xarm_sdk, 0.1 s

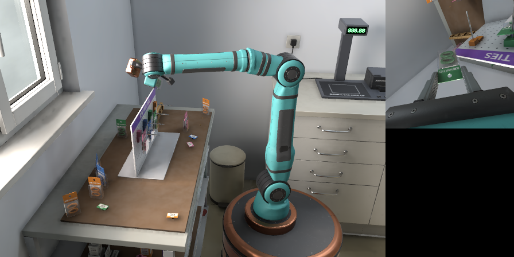R 633 29 1160, 30 -77 -57, 15 62 -77, 49. Camera 76 1535 1768, 21 -85 -48, -97 -24 -1
arm.set_servo_cartesian([633.1, 28.7, 1160.1, -126.4, 17.6, -170.9])
arm.set_gripper_position(377)

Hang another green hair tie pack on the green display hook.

arm.set_servo_cartesian([568.4, 35.8, 1121.0, -141.6, 8.6, -170.6])
arm.set_gripper_position(361)
